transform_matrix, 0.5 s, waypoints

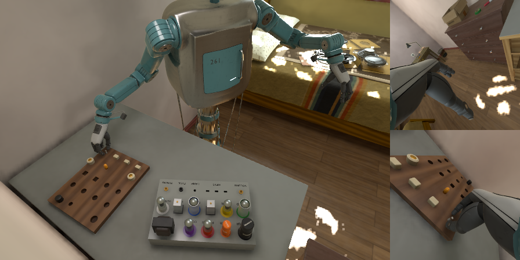R 60 -589 41, 1 -1 -100, 63 -78 1, 10, tips 15 29 124, 15 65 126, 6 44 74. L 397 423 205, 0 0 -100, -100 0 0, 96, tips 15 12 123, 21 -106 124, 4 -106 125. Base. Camera 862 -517 816, -64 32 -70, 47 88 -3
right matrix: 0.777 0.630 0.006 0.060 0.630 -0.777 -0.008 -0.589 0.000 0.009 -1.000 0.041; gripper: 0.010; thumb: 0.015 0.029 0.124; index: 0.015 0.065 0.126; middle: 0.006 0.044 0.074
left matrix: 0.000 -1.000 0.000 0.397 -1.000 0.000 0.000 0.423 0.000 0.000 -1.000 0.205; gripper: 0.096; thumb: 0.015 0.012 0.123; index: 0.021 -0.106 0.124; middle: 0.004 -0.106 0.125
base: 0.000 0.000 0.000

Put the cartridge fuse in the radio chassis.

right matrix: 0.775 0.632 0.001 0.060 0.632 -0.775 0.001 -0.589 0.001 0.000 -1.000 0.041; gripper: 0.000; thumb: 0.015 0.037 0.124; index: 0.016 0.056 0.126
left matrix: 0.000 -1.000 0.000 0.397 -1.000 0.000 0.001 0.423 -0.001 0.000 -1.000 0.206
base: 0.000 0.000 0.001
